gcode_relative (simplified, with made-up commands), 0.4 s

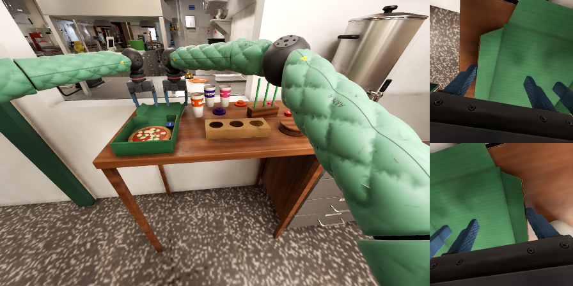R 894 244 43, -1 4 -100, 14 -99 -4, 87. L 870 400 42, 0 -3 -100, 14 -99 3, 88. Base. Head 2 36. Camera 150 9 334, 80 3 -60, 4 -100 0

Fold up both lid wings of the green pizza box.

T1 G91 G1 X4.2 Y-19.9 Z-14.6 A-0.2 B-0.2 C0.5 S84.3
T2 G91 G1 X-2.8 Y18.9 Z-14.7 A0.0 B0.0 C0.0 S85.5
